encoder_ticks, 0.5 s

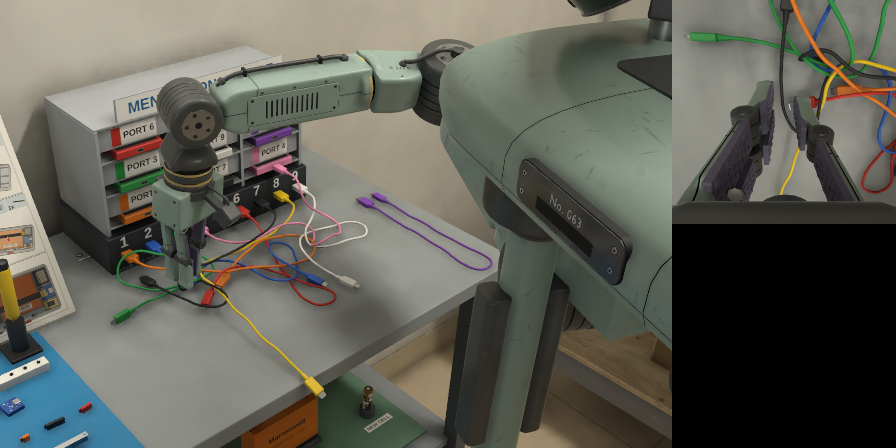R joints 10 105 -86 106 100 -86 62, 586 353 71, 9 7 -99, 57 -82 0, 17. Torso joints 617. Base. Camera -392 491 737, 80 -29 -52, -33 -94 2
2160,3242,1066,3259,3184,1068,2758,17,617,0,0,2048

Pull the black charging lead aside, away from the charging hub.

2116,3200,1010,3188,3197,1062,2719,17,617,0,0,2048
